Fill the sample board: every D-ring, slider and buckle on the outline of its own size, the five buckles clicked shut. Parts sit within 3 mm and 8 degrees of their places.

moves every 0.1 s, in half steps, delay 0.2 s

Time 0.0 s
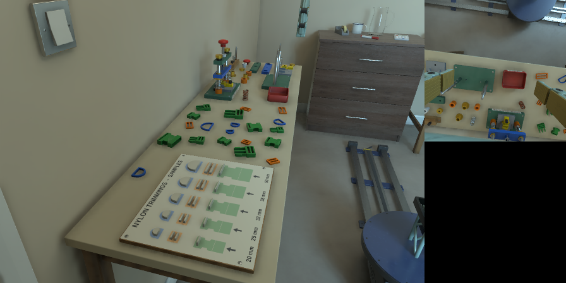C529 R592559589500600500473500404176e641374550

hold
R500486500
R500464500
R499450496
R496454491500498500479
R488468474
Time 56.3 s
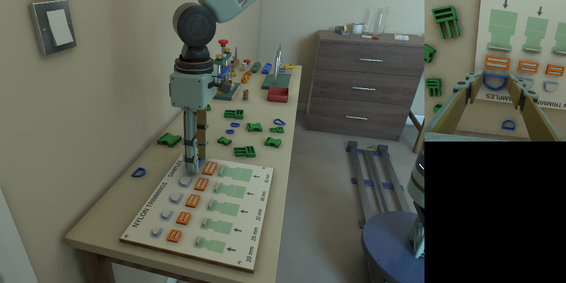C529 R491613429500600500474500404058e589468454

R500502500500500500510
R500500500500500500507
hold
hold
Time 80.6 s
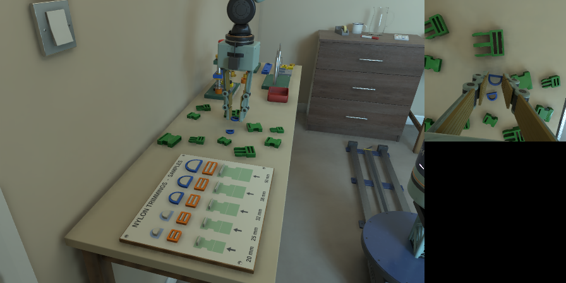C529 R521610500499600500594501466033e606444494

R467494415502532500500
R464498399500538500500
R460500392500540502500
R461502394498540502500
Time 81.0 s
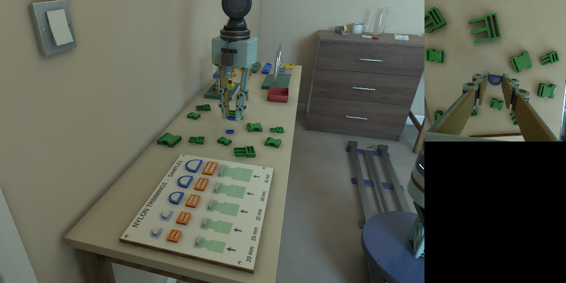C529 R517606488501600500587500451033e606444487

R460500392497540503500
R460500392496542501500
R460502392496542501500
R460502392497540503500
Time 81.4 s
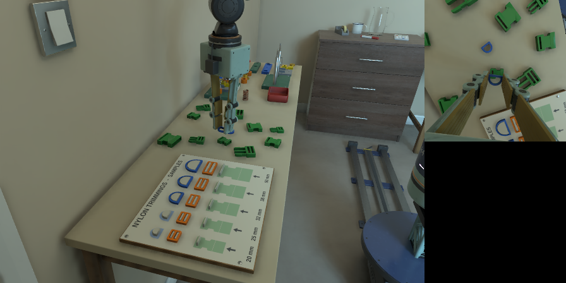C529 R508606465500600501569501428033e601449474

R460502392498540502500
R459500394498542502500
R461502394497542503500
R460500392497540503500
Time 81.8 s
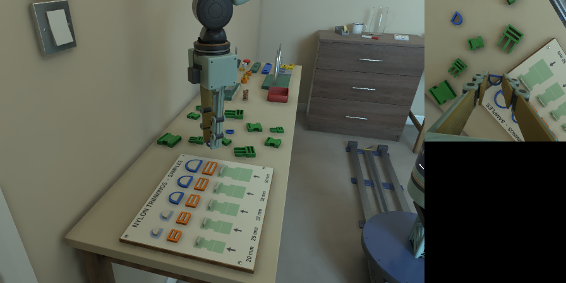C529 R500606442501600501544501410033e596457461

R458502392497540503500
R458502392498540502500
R460502392497542503500
R460502392497540503500
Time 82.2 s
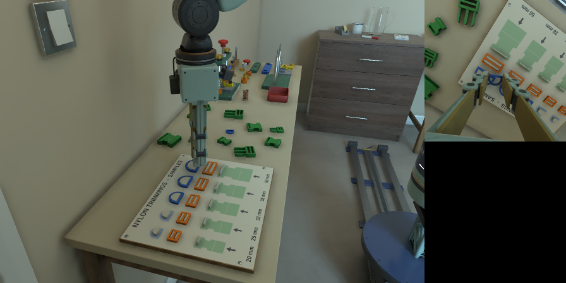C529 R492606419501600501515501401033e591467449

R459506394497536503500
R462510400498532502500
R467516415498522502500
R473516432497512505500
